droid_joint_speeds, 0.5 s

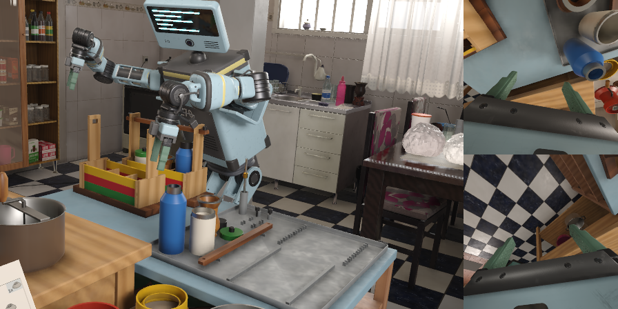R joints 115 60 -59 105 -94 114 -119, 491 -369 1136, 23 -8 -97, 33 94 0, 110. L joints 137 55 -119 67 109 -75 -14, 605 478 1015, 19 -8 -98, 37 93 0, 92. Torso joints 428. Base. Camera 1411 1678 1397, -66 -72 -23, -75 66 7

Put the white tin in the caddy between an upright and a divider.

[0.00, 0.00, 0.00, 0.00, 0.00, 0.00, 0.00, 0.00, 0.07, 0.37, -0.09, -0.06, -0.12, 0.12, 0.14, 0.17, -0.001, 0.000, 0.000, 0.000]
